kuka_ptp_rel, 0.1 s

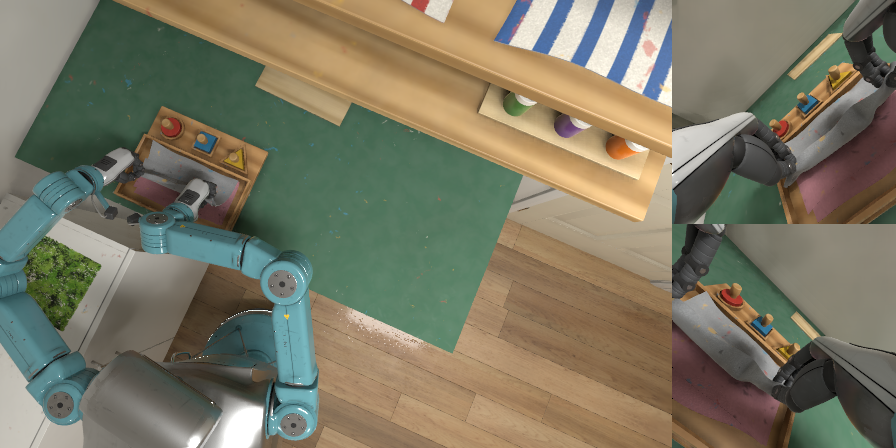R joints 126 0 -95 82 73 -95 100, 589 37 934, 0 0 -100, 94 -35 0, 0, tips 16 41 122, 22 55 125, 4 55 124. L joints 112 46 -76 93 77 -74 28, 646 209 950, 0 0 -100, -94 34 0, 0, tips 15 -43 123, 21 -50 125, 4 -52 126. Torso joints 141. Base. Camera 437 -305 1932, 11 0 -99, 6 -100 0

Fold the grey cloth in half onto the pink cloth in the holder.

R: PTP_REL {A1 -0.28, A2 -0.09, A3 -0.46, A4 1.30, A5 -0.04, A6 0.04, A7 1.50}
L: PTP_REL {A1 -0.82, A2 1.34, A3 -0.25, A4 2.15, A5 -0.55, A6 0.60, A7 0.93}
